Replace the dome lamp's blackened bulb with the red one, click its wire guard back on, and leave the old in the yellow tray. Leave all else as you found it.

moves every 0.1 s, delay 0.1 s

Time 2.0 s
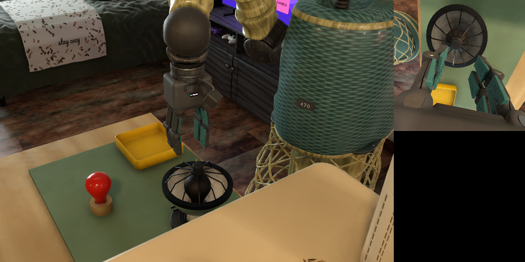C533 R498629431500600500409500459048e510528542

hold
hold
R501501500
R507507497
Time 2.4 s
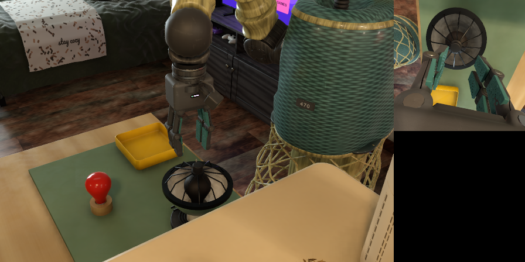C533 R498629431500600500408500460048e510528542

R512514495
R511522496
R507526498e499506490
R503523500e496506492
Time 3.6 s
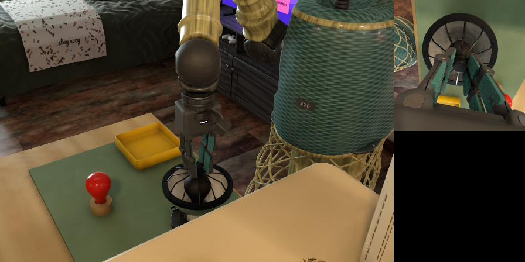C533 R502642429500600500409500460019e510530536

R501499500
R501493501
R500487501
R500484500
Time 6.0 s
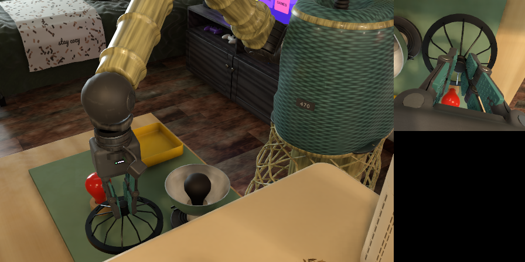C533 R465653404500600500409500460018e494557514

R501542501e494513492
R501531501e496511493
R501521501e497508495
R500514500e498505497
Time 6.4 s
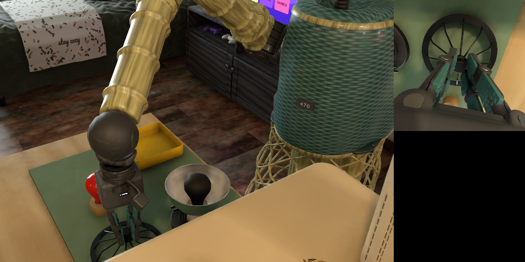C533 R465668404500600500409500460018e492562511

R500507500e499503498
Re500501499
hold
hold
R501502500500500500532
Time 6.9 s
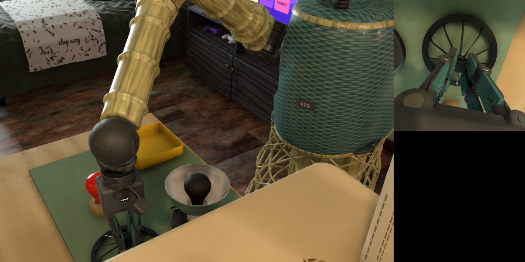C533 R465670404500600500408500460018e491563511

hold
hold
R500500500
hold
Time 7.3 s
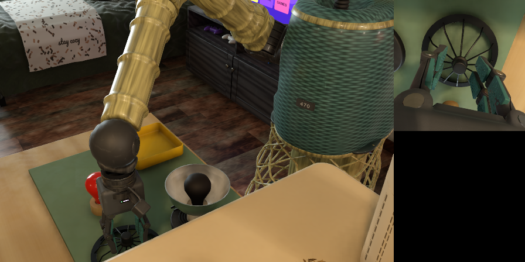C533 R465670404500600500408500460050e491563511

hold
R500494500500500500521
R500484500
R501471500
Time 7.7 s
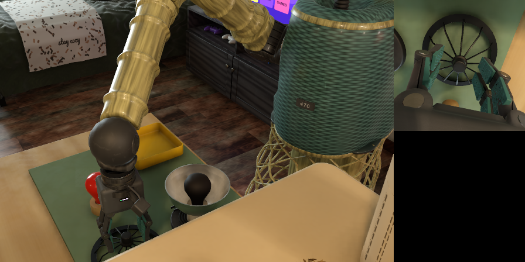C533 R465668404500600500408500460071e492563511

R501459500e505486510
R505452503e506481514
R513452509e510475517
R525461516e514470521
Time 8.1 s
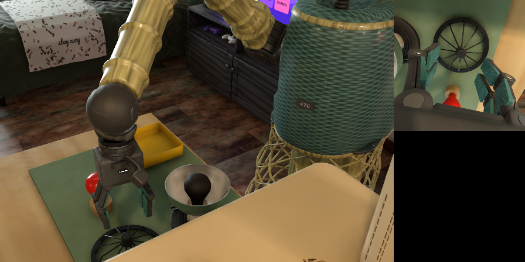C533 R467651405500600500408500460071e494556515

R536476524e516468524
R542490529e518469525
R545498530e518472524
R545501529e518475522
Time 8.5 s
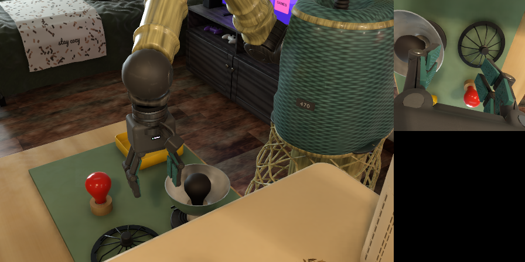C533 R485642418500600499408500460071e503539528

R542501528e517478520
R535501524e514483516
R526501517e511488511
R516501510e506493506
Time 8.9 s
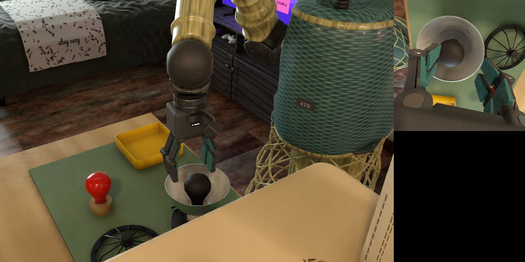C533 R500642428500600499408500460071e510531536

R507500504e501498502
Re499501500
hold
hold
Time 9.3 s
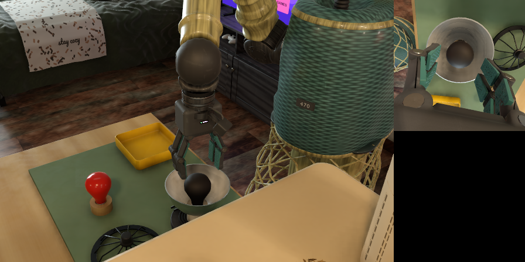C533 R502642429500600500408500460071e510530536

R500510500
R500521500
R500528499e496508489
R500527499e495508489
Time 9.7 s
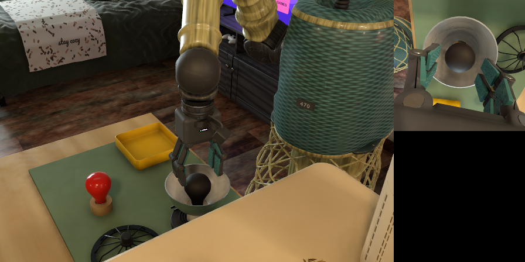C533 R502648429500600500408500460071e510531534

R500522500e497507491
R501516501e498505493
R501508500e499502497
R500502500e500501499
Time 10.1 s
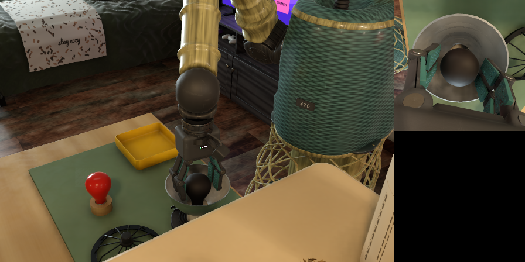C533 R502657429500600500408500460071e508535530

hold
R500499500500500500483
hold
R501500500
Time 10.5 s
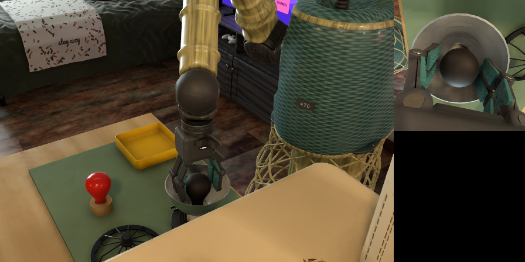C533 R502657429500600500408500460058e508535530

hold
R500500500500498500500
R500501500500488500500
R500501500500476500500e481507504
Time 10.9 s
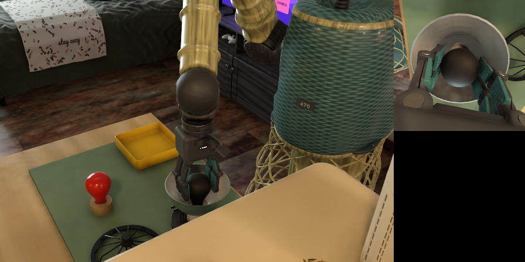C533 R502657429500600500412500453056e507535531

R500502500500463500500e471512507
R500502500500453500500
R501502500500449500500e463520509
R501502500500449499500
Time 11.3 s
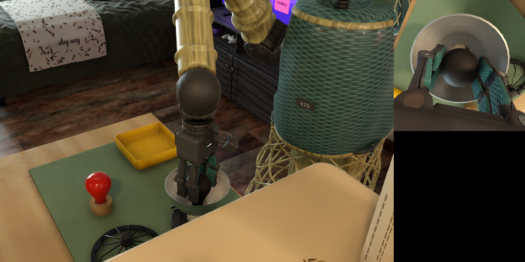C533 R502657429499600500457500409056e494541534

R501502500500449499500e465523508
R501502501500448499500
R501502501500448499500e469523506
R501502501500449499500
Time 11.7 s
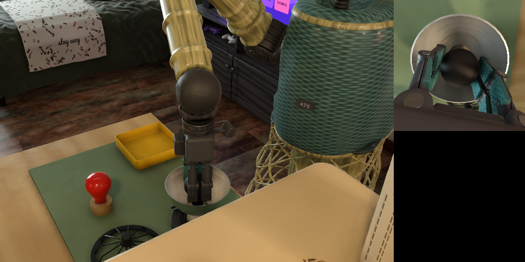C533 R502657429500600500524500403056e484548536

R501502501500449499500e473524504
R501502501500449500500e474526504
R501503501500449500500
R501503501500449499500e480523502
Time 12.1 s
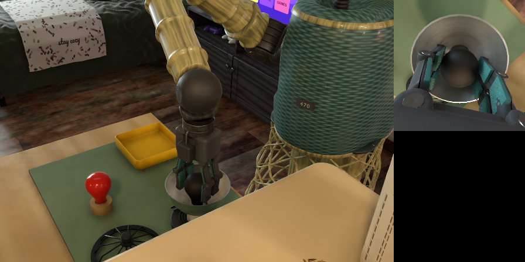C533 R502657429499600500589500455056e470560538

R501503501500448499500e480524502
R500503502500448499500
R500503502500449500500e483523501
R500503501500449500500
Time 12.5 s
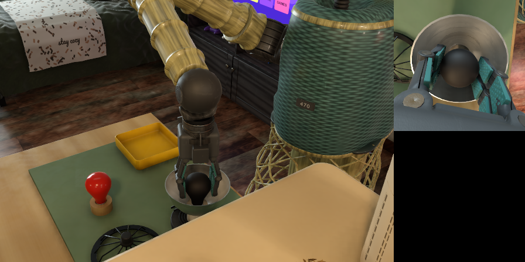C533 R502657429500600500598500521056e465567539

R500503501501449499500e486522500
R500503501501449499500
R500503501500449499500e488520501
R500503501500449499500e488521500
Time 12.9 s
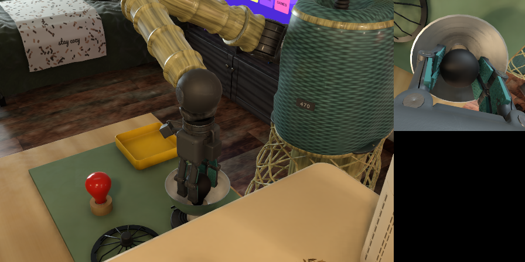C533 R502657429500600500555500583056e459575539

R500503501500449500500e489521500
R500503501500449500500
R500503501501448499500e491518500
R500503501501448499500
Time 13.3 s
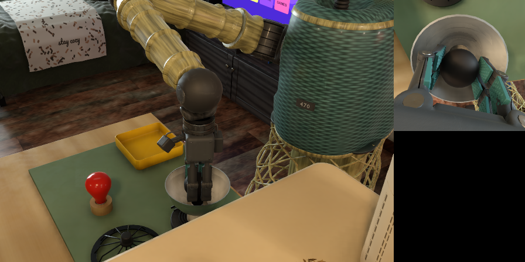C533 R502657429500600500482500598056e455583539

R500503501500449499500e492518499
R500503501500451500500
R500503501500458500500e495514499
R500503501500469500515
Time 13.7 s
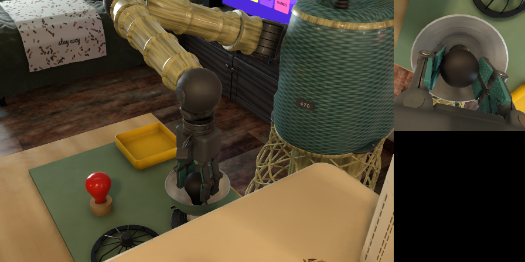C533 R502657429500600500420500560056e452589538

R500503501501483499500
hold
R500500499500499500500
R500499500500502500500
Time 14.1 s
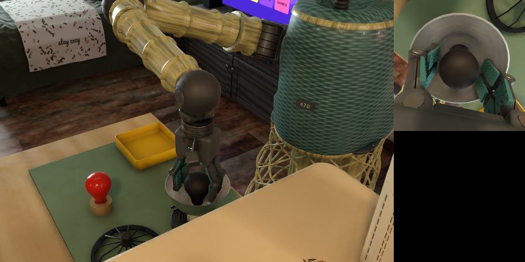C533 R502658429500600500409500541071e451592538

R500499500500512500500e500499500
R500500500500524501500
R501500500500536501500e504490500
R501499500500546500500
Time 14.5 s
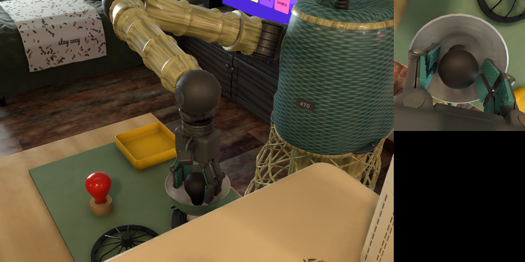C533 R502657429500600500422500563071e452591538

R500499500500550500500e505486502
R500499500500551500500
R500500500500550501500e507485501
R501499500500550501500
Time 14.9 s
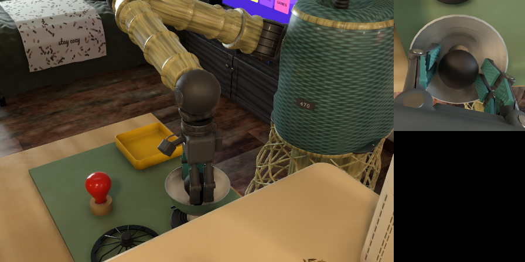C533 R502657429500600500496500600071e455583539

R501500500500551500500e508484500
R500499500500551500500
R500499500500551500500e510483500
R501499500500550500500
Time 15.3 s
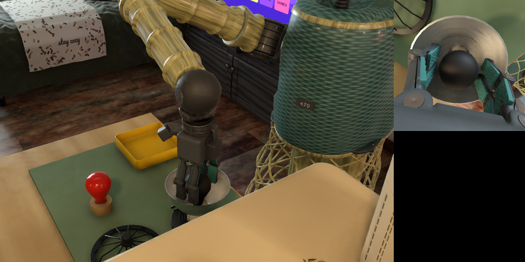C533 R502657429500600500567500574071e459575539

R500499500500550501500e511483499
R500499500501551501500
R500500500500551500500e514481499
R501499500500550500500
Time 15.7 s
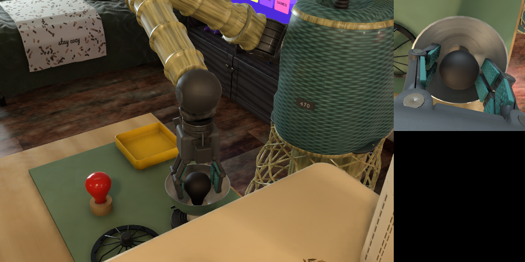C533 R502657429500600500600500506071e465567539

R501499500500550500500e516480499
R500499499500551500500
R500500500500551500500e519479497
R500499500500550501500e520480497
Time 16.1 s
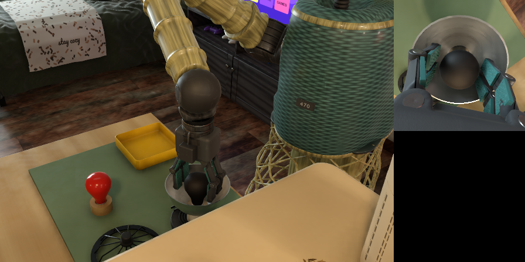C533 R502657429500600500582500442071e470560538

R501499500500550501500
R500499500500550500500e525478496
R500499500500551500500e525479495
R500499500501551500500
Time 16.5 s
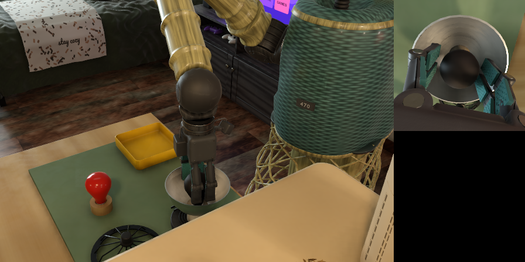C533 R502657429500600500509500400071e483548536

R501499500500550500500e530479494
R501499500500550501500
R500499501500550500500e533482492
R500499500500549500500
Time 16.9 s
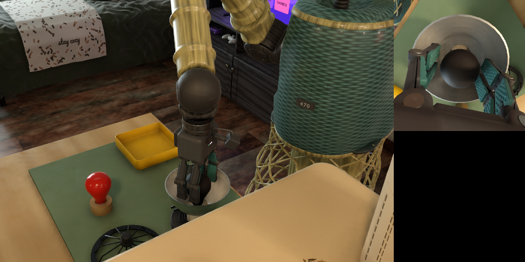C533 R502657429500600500445500417071e494541534

R500500500500541500500e528487492
R501499500500530501500
R500499500500516501500
R500500500500505500500
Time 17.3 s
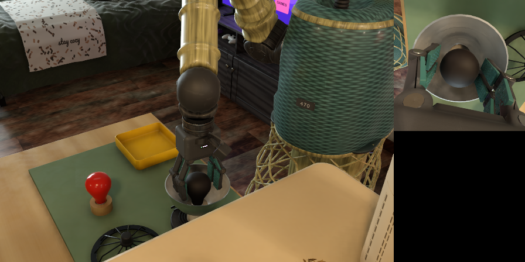C533 R502657429500600500409500459071e508534531

hold
hold
R501499500500499500483
hold
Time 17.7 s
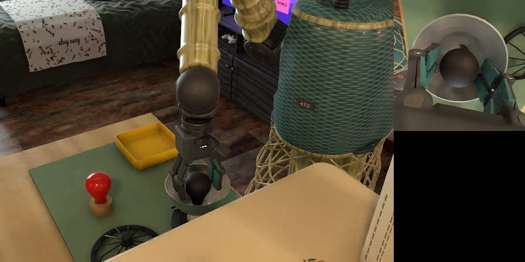C533 R502657429500600500408500460069e508535531

hold
hold
R500501500501498500500
R500501501501489500500e489505502
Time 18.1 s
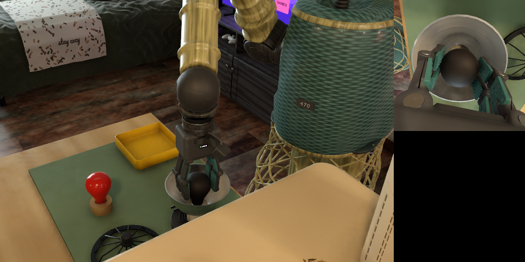C533 R502656429500600500409500459056e508535531

R500501501500476500500
R500502501500463500500e471513508
R501502501500454500500
R501502501500450499500e464520509
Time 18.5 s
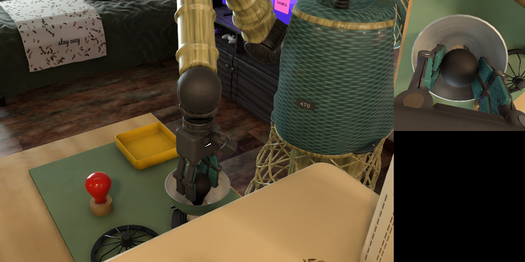C533 R502656429499600500434500425056e500538533

R501502501500448499500
R500502501500448499500e465523507
R501502501500449499500
R501502501500449499500e469525505
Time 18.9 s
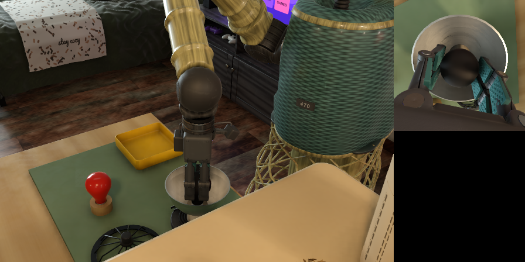C533 R502656429500600500505500400056e486546536

R501502501500448500500
R501503501500449499500e474525503
R501503501501449499500e474526503
R500503501500449499497
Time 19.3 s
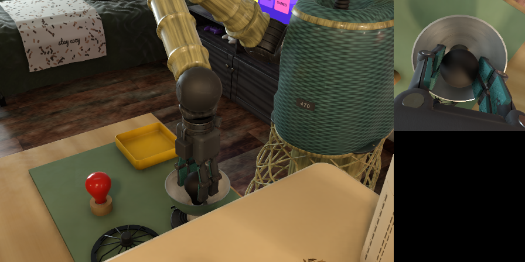C533 R502656429500600500579500439056e472558538

R500503501500448500500e480524502
R500503501500448500500
R500503501500449499500e482523501
R500503501500449499500e482524501
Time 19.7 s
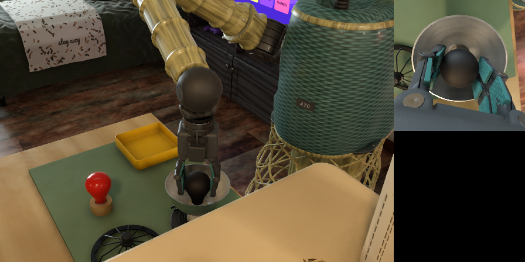C533 R502656429500600500600500502056e466565539

R500503501500449499500
R500503501500449499500e487521500
R500503501500448499500e486523500
R500503501501448499500e488522499
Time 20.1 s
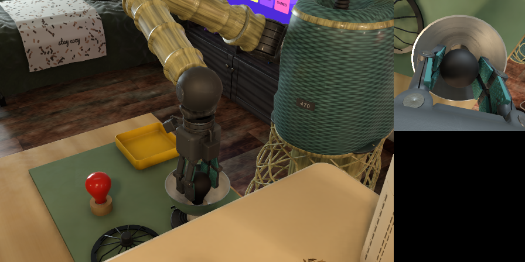C533 R502656429500600499563501578056e458576539

R500503501501449500500
R500503501500449499500e490520499
R500503501500449499500
R500503501501449499500e491519499
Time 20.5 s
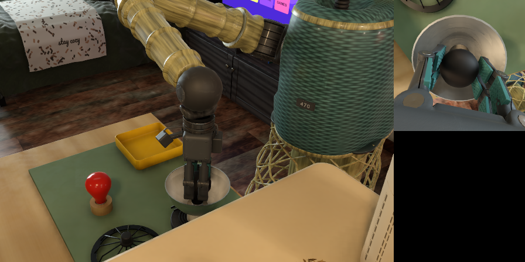C533 R502656429500600499491501600056e455583539

R500503501501449500500
R500503501500448499500e492518499
R500503501500450500500
R500503501501459500500e495514498
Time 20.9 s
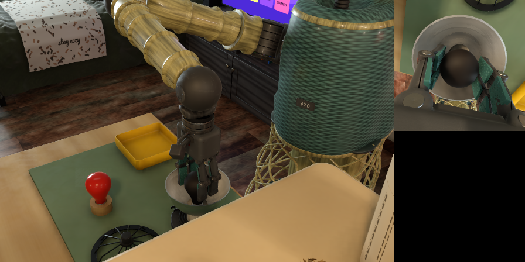C533 R502656429500600499425500566056e452589539

R500503501501469500515
R500503501500482500500
hold
hold
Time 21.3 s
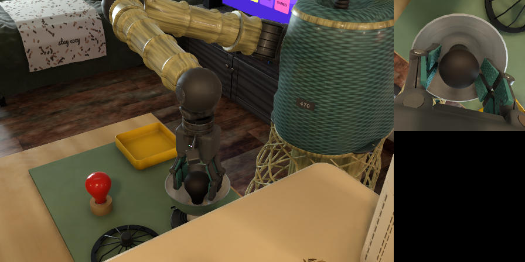C533 R502657429500600500409500541072e451592538

R501499500501502500500
R500500500501512500500
R500500499500524500500e501497501
R501499500499537500500
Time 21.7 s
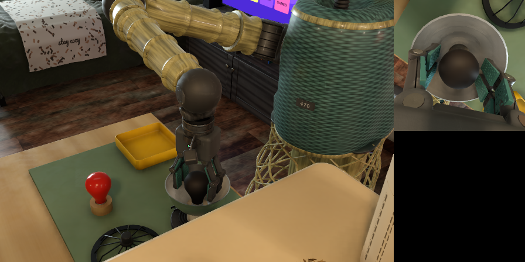C533 R502657429500600500418500557071e451591538

R500500500500546500500e504488502
R500499500500549500500
R500499500500551500500e506485501
R501499500500551500500
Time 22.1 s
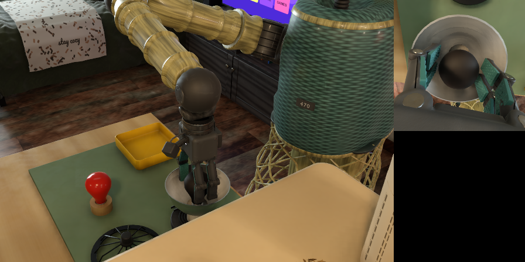C533 R502657429500600500467500595071e453587539

R500499500500551501500e508485500
R501499500501551501500
R501500500500550500500e509484500
R500500500500550500500
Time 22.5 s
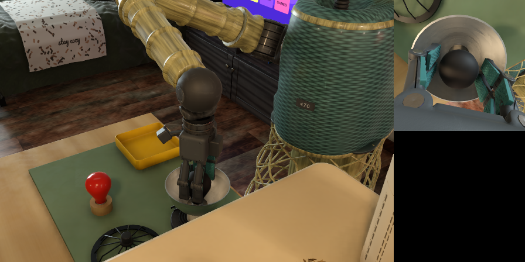C533 R502656429500600500551500586071e458578539

R500499500500551500500e510483500
R500499500500551500500
R501500500500550500500e512482500
R500499500500550501500
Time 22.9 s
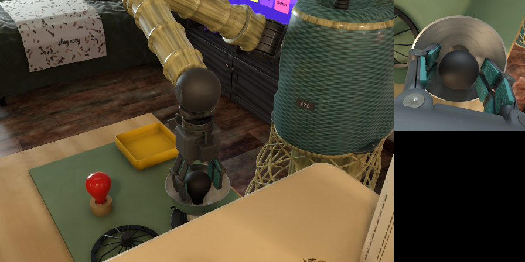C533 R502656429500600500597500526071e462570539

R500499500501551501500e514480499
R501499500500551500500
R500499500500550500500e516480499
R500499500500550500500
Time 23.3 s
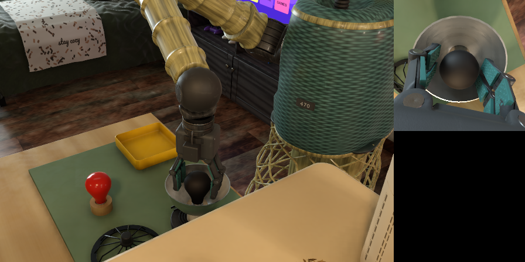C533 R502656429500600500591500459071e468563539

R500499500500551500500e521479497
R501499500500551501500
R500499500500550501500e524479496
R501499500500550500500
